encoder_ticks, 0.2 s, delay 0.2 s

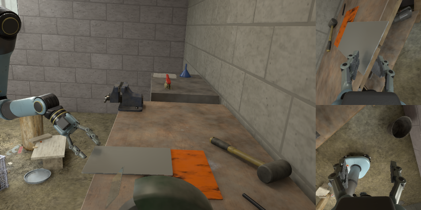R joints 30 0 86 0 -115 0, 513 -242 1, -2 0 -100, 0 -100 0, 104. L joints -16 -5 124 -7 -51 -50, 455 240 17, 82 7 -56, -39 -65 -65, 51. Torso joints 482. Camera 1018 -345 433, -45 84 -30, 87 49 5
2384,2048,3024,2048,740,2048,104,1869,1986,3462,1964,1464,1479,51,482

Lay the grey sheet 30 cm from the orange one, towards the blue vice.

2384,2048,3024,2048,741,2048,104,1814,2030,3371,1928,1763,1252,47,482
